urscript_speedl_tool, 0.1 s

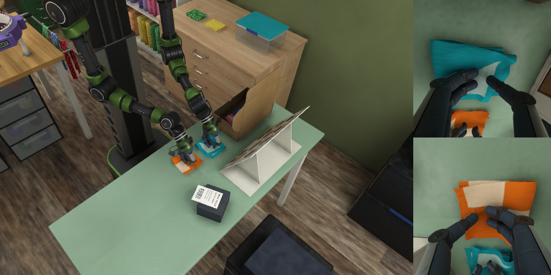R -59 1184 838, 15 98 -10, -68 17 71, 11, tips 0 -15 145, 12 13 146, -12 14 147. L 56 1183 939, 10 98 -15, 73 -18 -66, 13, tips 0 15 145, 12 -14 147, -12 -14 147. Base. Camera 1204, 2 77 64, 100 -2 0

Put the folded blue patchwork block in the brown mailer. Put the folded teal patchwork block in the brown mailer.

speedl(in_tool([-0.001, 0.006, 0.006, 0.00, 0.00, 0.00]), a=5) # right
rq_move(231) # right
set_thumb([0.000, 0.000, 0.000]) # right
set_index([0.000, 0.000, 0.000]) # right
set_middle([0.000, 0.000, 0.000]) # right
speedl(in_tool([0.004, -0.007, 0.001, 0.00, 0.00, 0.00]), a=5) # left
rq_move(229) # left
set_thumb([0.000, 0.000, 0.000]) # left
set_index([0.000, 0.000, 0.000]) # left
set_middle([0.000, 0.000, 0.000]) # left
set_base([0.000, 0.000, 0.00])
